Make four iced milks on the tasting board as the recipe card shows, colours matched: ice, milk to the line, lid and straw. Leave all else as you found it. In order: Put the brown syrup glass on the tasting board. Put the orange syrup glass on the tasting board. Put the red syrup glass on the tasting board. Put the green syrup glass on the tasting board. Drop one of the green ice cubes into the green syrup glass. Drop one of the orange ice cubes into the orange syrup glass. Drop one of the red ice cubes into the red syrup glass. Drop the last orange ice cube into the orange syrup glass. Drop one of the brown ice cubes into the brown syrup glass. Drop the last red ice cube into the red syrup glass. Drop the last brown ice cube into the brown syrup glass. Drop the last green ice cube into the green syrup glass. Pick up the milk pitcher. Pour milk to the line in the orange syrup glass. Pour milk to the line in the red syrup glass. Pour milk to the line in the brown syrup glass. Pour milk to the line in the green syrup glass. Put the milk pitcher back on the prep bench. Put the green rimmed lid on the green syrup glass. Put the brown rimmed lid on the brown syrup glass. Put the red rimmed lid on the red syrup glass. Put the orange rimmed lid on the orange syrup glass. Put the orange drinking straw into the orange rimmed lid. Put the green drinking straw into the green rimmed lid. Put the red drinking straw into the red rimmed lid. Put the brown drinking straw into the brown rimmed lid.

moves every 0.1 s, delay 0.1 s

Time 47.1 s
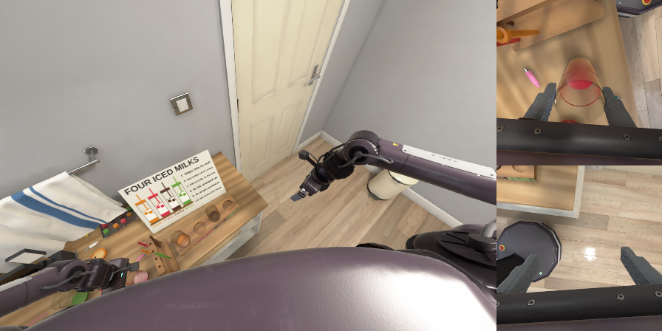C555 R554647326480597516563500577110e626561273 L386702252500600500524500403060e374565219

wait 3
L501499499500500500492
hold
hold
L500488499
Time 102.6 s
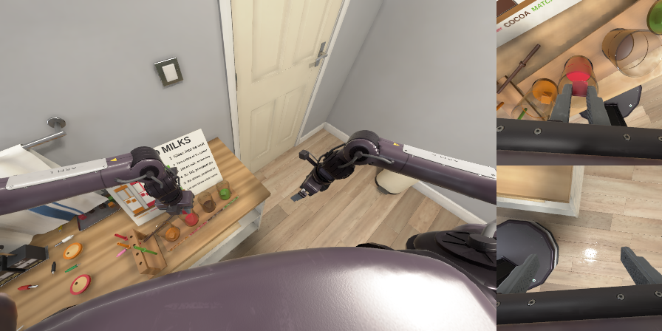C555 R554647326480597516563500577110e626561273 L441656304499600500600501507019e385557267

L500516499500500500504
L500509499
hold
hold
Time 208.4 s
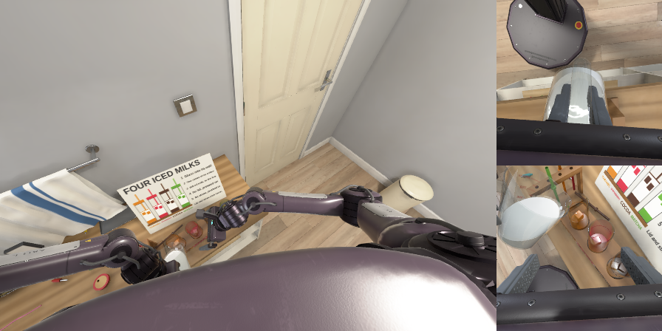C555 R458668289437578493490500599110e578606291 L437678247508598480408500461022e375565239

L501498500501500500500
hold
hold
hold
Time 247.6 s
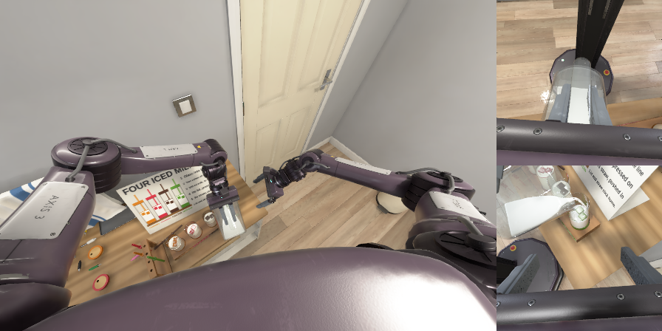C555 R510668329437578493490500599110e607584288 L485661296525574438408499462022e425565294

hold
hold
hold
hold
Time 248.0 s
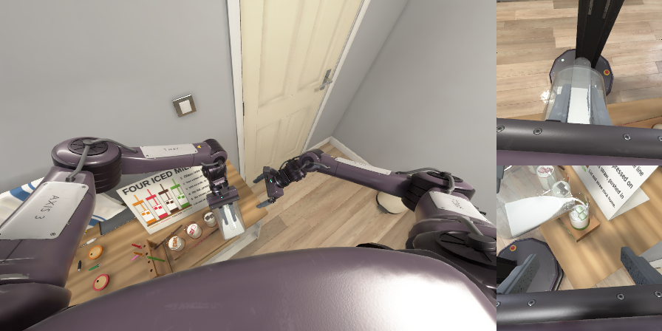C555 R510668329437578493490500599110e607584288 L485661296525574438408499462022e425565294

L499498499500500499500
hold
hold
hold
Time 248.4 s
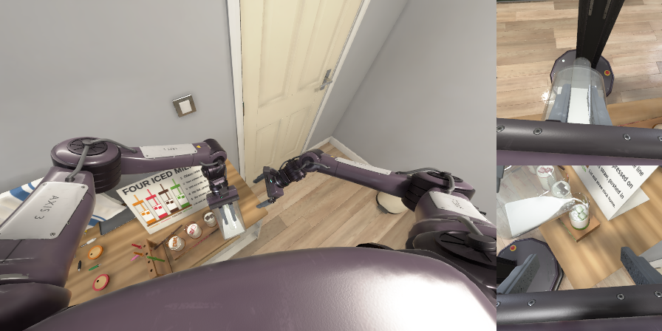C555 R510668329437578493490500599110e607584288 L485661296526574438408500462022e425565294

hold
hold
hold
hold
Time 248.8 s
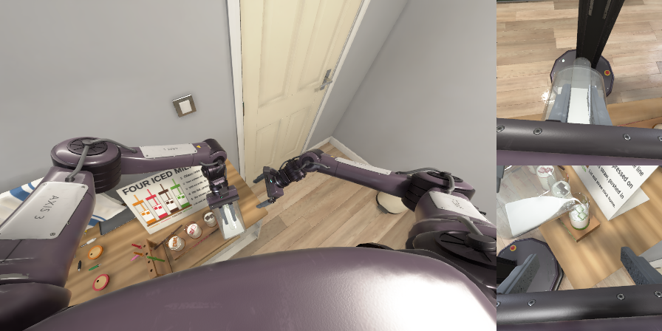C555 R510668329437578493490500599110e607584288 L485661296526574438408500462022e425565294

hold
hold
hold
hold
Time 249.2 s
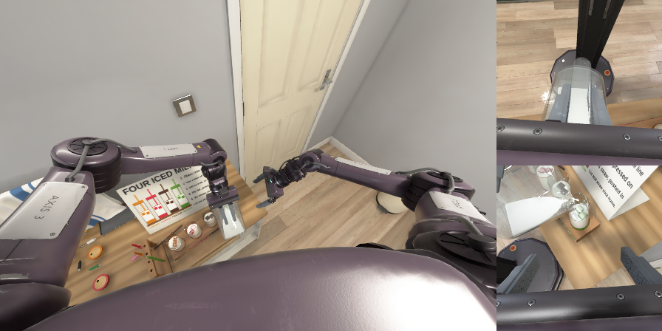C555 R510668329437578493490500599110e607584288 L485661296526574438408500462022e425565294

hold
hold
hold
hold
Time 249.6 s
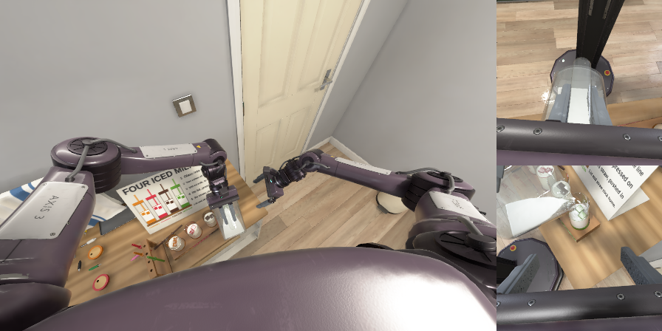C555 R510668329437578493490500599110e607584288 L485661296526574438408500462022e425565294

L499498499499500500500
hold
hold
hold
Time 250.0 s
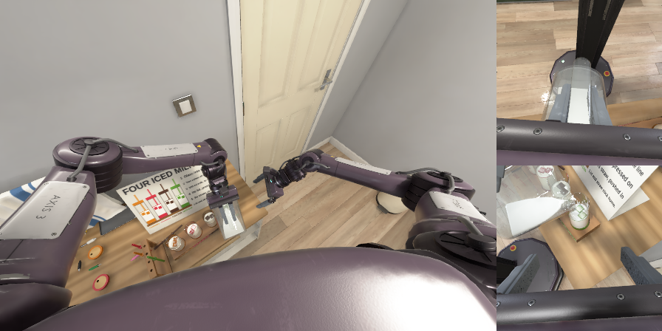C555 R510668329437578493490500599110e607584288 L485660297526573437408500461022e425565294

hold
hold
hold
hold
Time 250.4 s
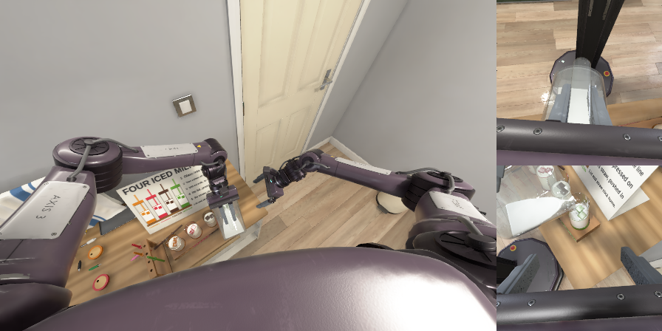C555 R510668329437578493490500599110e607584288 L485660297526573437408500462022e425565294

hold
L499499498
hold
hold
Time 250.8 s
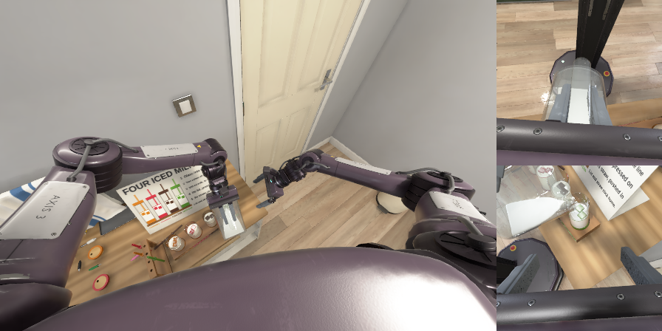C555 R510668329437578493490500599110e607584288 L485660296526573437408500462022e425565294

hold
hold
hold
hold
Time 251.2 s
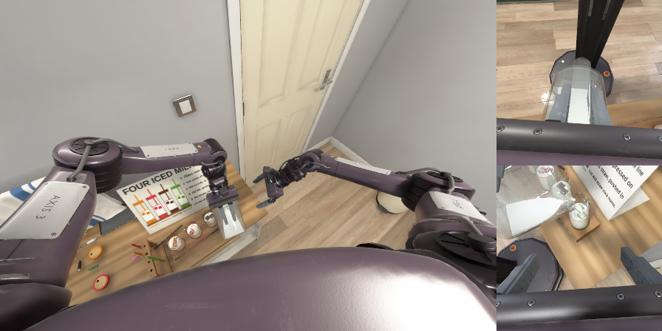C555 R510668329437578493490500599110e607584288 L485660296526573437408500462022e425565294

hold
hold
hold
hold
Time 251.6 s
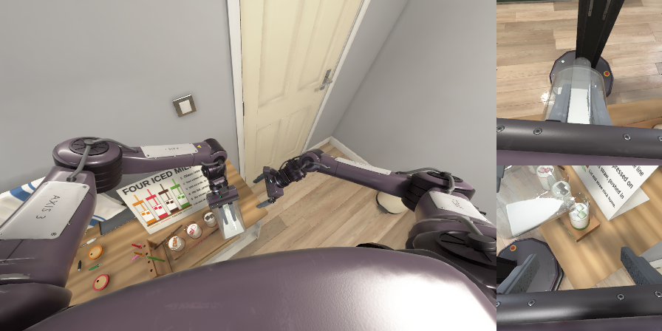C555 R510668329437578493490500599110e607584288 L485660296526573437408500462022e425565294

hold
hold
hold
hold
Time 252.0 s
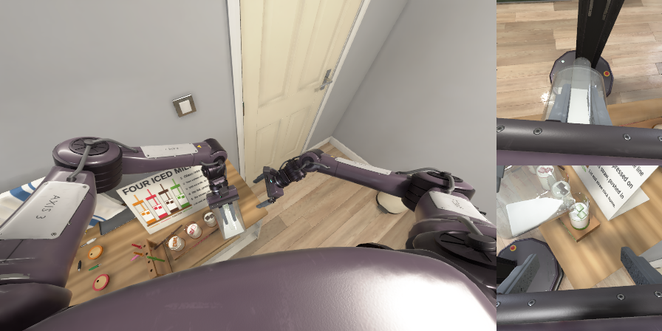C555 R510668329437578493490500599110e607584288 L485660296526573437408500462022e425565294

L499500498501500500500
L500501497502500501500
L500502496503500501500
L501503495504500501500
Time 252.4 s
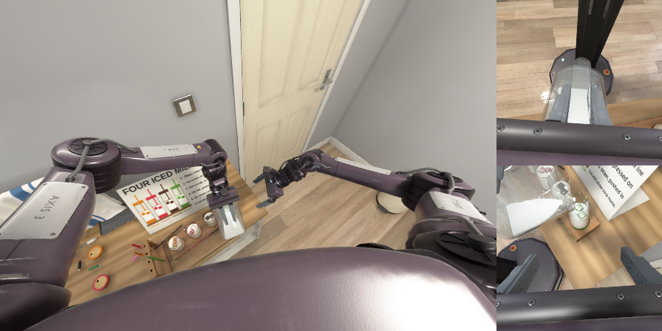C555 R510668329437578493490500599110e607584288 L485661296525575439408499462022e425565294

L501504494505500501500
L500503495504500502500
L500503496504499502500
L500503497503500501500
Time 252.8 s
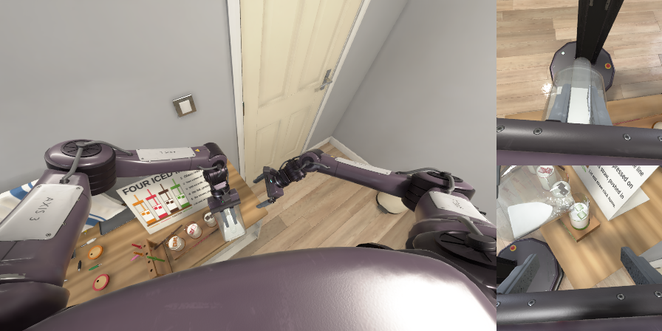C555 R510668329437578493490500599110e607584288 L486663295523579443408500461022e422566293

L500501497502500500500
L500500497
L499500497501500500500
hold
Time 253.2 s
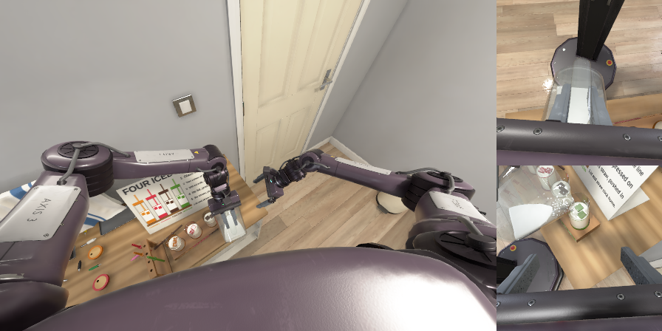C555 R510668329437578493490500599110e607584288 L486664294523581446408500461022e421566292

L499499499
hold
hold
hold
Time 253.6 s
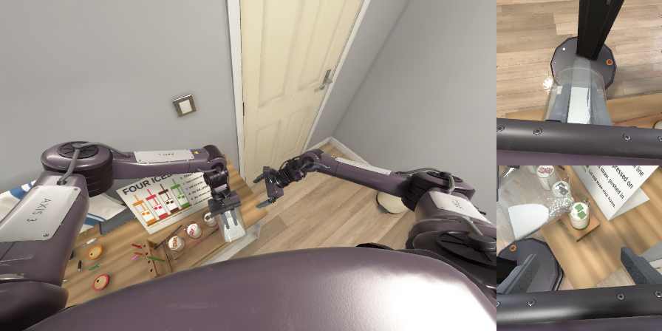C555 R510668329437578493490500599110e607584288 L486664294523581446408500461022e421566292

hold
hold
hold
hold
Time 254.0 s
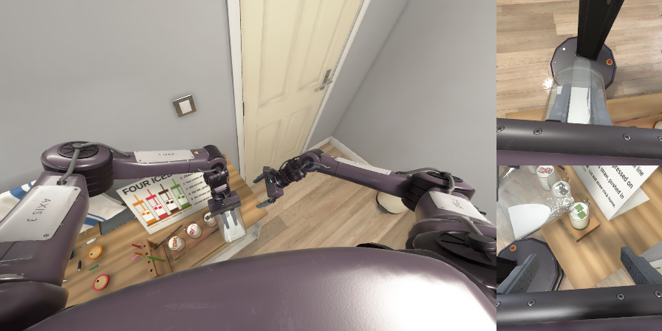C555 R510668329437578493490500599110e607584288 L486664294523581446408500461022e421566292

hold
hold
R511496499500501498500 L503494498502497502500
R524492499500503496500 L508489496505495503500
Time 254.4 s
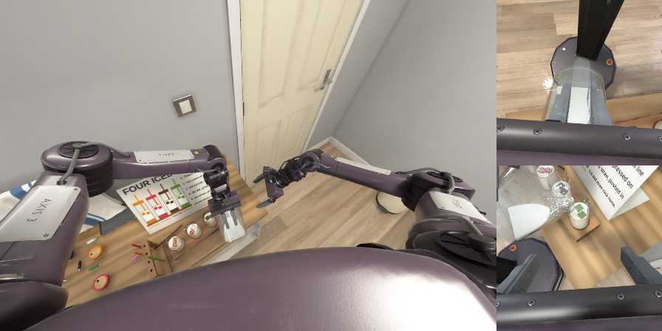C555 R511668329437578493490500599110e607584288 L486664294523581446408500461022e421566292

R537489499500504494500 L513484495507492504500
R546487499500504493500 L516481495509490506500
R550486500500504492500 L517479497510488506500
R551486500500505492500 L517478498510487506500
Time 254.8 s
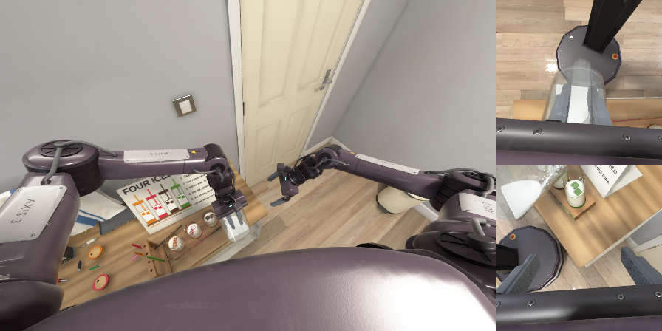C555 R529663330445583497496501600110e615577284 L493657293522589460414498449022e417564291

R550485501500505492500 L514480497509486507500
R550485500499505492500 L510483495508485508500
R550485500499505492500 L502488491506485508500
R551486500500504492500 L495493487504485509500
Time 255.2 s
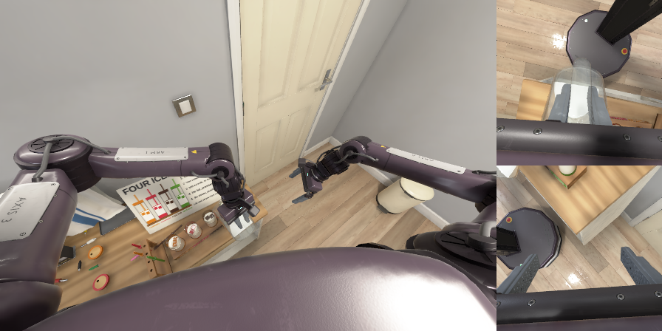C555 R551657331455589501504501600110e623566276 L498650291518595477428497431022e417561292

R551486500500504492500 L488498484501484509500
R550485500500505492500 L483502482499484508500e495499498
R549485499499505492500 L479504482499484508500e496494499
R545486499499504492500 L477505482499484509500e496490500
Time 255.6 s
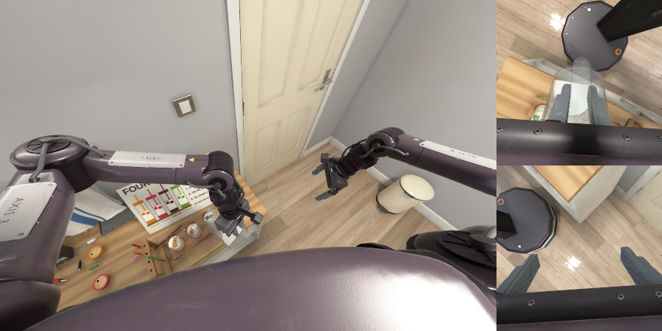C555 R574651332466594503511500599110e627556268 L493650285511598481448489415022e415561292

R535490499500503494500 L476505483498484509500e493495498
R524493499500503496500 L475506484498484508500e494493498
R512496499 L473507484498485508500e494491498
L471506485499485509500e490495496
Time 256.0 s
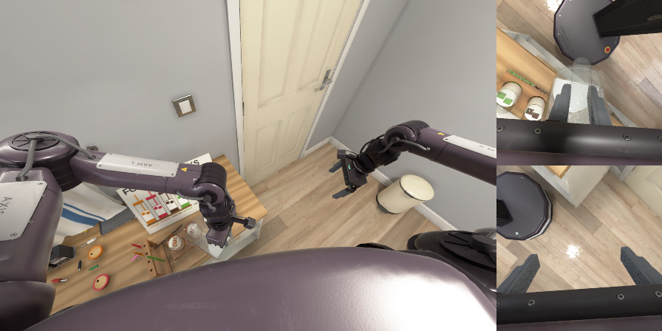C555 R588647332474596504516500599110e629551264 L482653278503598480472482406022e412558291

L469506485499484509500e487501493
L467507484498484509500e484503491
L466507484498484509500e484503490
L465507485498484509500e482503488
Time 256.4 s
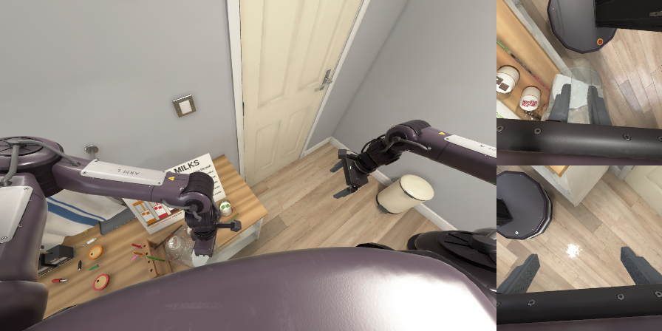C555 R588647332474596504516500599110e629551264 L469656271495597478498477403022e406558287

L464507485499484509500e481503486
L462508484499485509500e478500484
L460508483498485508500e477498481
L458507484498484508500
